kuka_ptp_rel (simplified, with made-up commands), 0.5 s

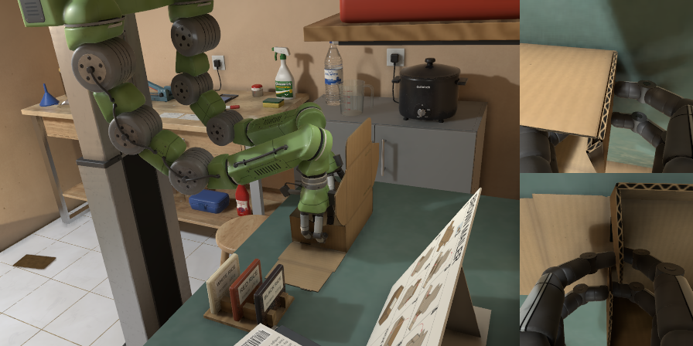R joints -12 16 22 72 126 141 48, 551 -100 30, 2 1 -100, 1 100 1, 0, tips 18 5 135, 18 18 147, -18 10 132, -18 -5 126. L joints -7 -16 47 77 154 104 63, 537 111 18, 35 -15 -92, 7 99 -13, 11, tips 19 14 127, 18 -13 127, -18 -13 126, -18 12 126. Torso joints 715. Base. Camera 911 -1049 672, -43 81 -41, 90 43 -9

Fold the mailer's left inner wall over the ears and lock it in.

R: PTP_REL {A1 0.00, A2 -0.61, A3 1.18, A4 0.33, A5 -1.19, A6 1.60, A7 -1.19}
R: GRIP(2.8)
R: SET_thumb({thumb_x -0.3, thumb_y -6.3, thumb_z 2.6})
R: SET_index({index_x 0.0, index_y 15.4, index_z 4.7})
R: SET_middle({middle_x 0.0, middle_y 25.2, middle_z 15.9})
R: SET_ring({ring_x 0.0, ring_y -19.4, ring_z 11.7})
L: PTP_REL {A1 -0.06, A2 -0.31, A3 0.13, A4 0.30, A5 -0.08, A6 0.05, A7 0.03}
L: GRIP(14.3)
L: SET_thumb({thumb_x -0.9, thumb_y 3.7, thumb_z 2.1})
L: SET_index({index_x 0.0, index_y -5.5, index_z 2.8})
L: SET_middle({middle_x 0.0, middle_y -4.0, middle_z 1.5})
L: SET_ring({ring_x 0.0, ring_y 5.3, ring_z 3.4})
